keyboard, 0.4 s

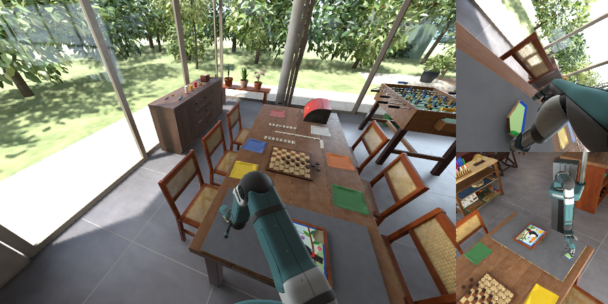R 0 898 556, 18 93 31, -65 -12 75, 60, tips 15 -5 124, 15 98 126, 6 43 74. Base. Camera 1715, 0 61 80, 100 0 0

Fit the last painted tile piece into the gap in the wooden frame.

> a4 r6 i4 q11 l10 x1
